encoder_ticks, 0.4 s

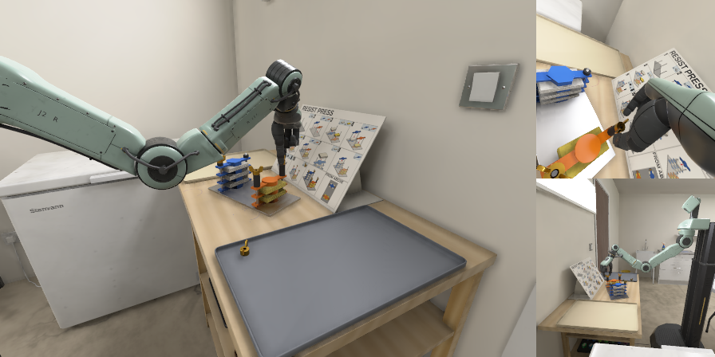R joints 2 46 79 31 -101 -43, 757 93 138, 0 0 -100, 59 81 0, 28, tips 19 22 149, 20 85 150, 8 52 89, -14 48 80. Torso joints 590. Base. Camera 389 -594 373, 39 84 -37, 90 -43 -2
2067,2574,2946,2396,903,1555,28,19,22,149,20,85,150,8,52,89,-14,48,80,590,0,0,2048

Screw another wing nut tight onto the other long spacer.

2066,2559,2979,2374,909,1602,22,20,24,149,21,77,150,8,52,88,-14,49,80,590,0,0,2048
